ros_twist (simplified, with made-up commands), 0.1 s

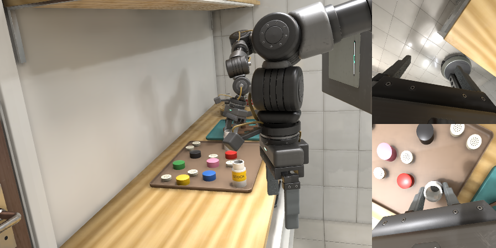R 476 -250 58, 33 12 -94, 34 -94 0, 43. L 480 540 181, 0 0 -100, 0 -100 0, 110. Base. Camera 629 1113 504, 1 -96 -27, -99 2 -10

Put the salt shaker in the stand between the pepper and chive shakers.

right_twist: {linear: {x: 0.003, y: -0.009, z: 0.100}, angular: {x: 0.00, y: 0.00, z: 0.00}}
right_gripper: {position: 0.034}
left_twist: {linear: {x: 0.000, y: 0.000, z: 0.000}, angular: {x: 0.00, y: 0.00, z: 0.00}}
left_gripper: {position: 0.110}
cmd_vel: {linear: {x: 0.000, y: 0.000}, angular: {z: 0.00}}
